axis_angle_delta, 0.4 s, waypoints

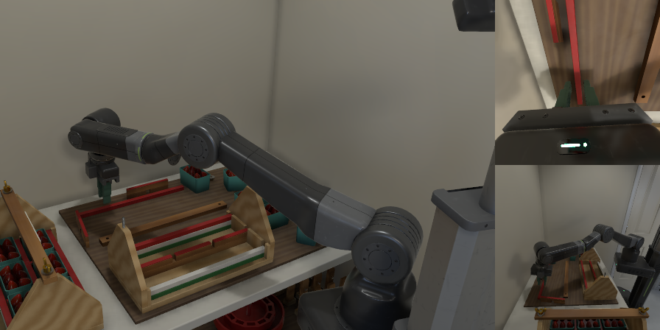R 669 515 61, 9 3 -100, -95 -30 -10, 24. Base. Camera -676 552 834, 85 -29 -45, -29 -95 5

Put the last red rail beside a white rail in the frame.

position: 0.2 0.2 -3.7; rotation: 0.44 -0.90 -0.04 0.2
base: 0.0 0.0 0.0
